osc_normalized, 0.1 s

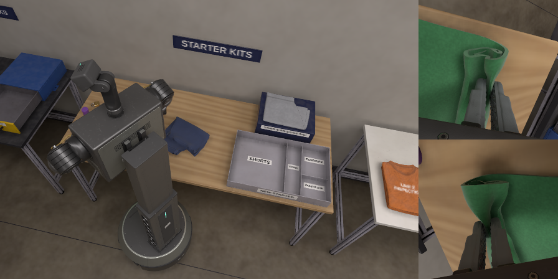R 566 -102 37, 50 32 -80, -69 -42 -59, 8. L 475 40 39, 52 31 -80, 68 41 61, 8. Base. Camera -761 376 1681, 36 -46 -81, -74 -67 5

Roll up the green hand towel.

[-0.036, -0.025, 0.003, 0.046, -0.084, -0.013, 0.92, -0.033, -0.019, 0.005, 0.047, -0.084, -0.001, 0.93, 0.000, 0.000, 0.000]
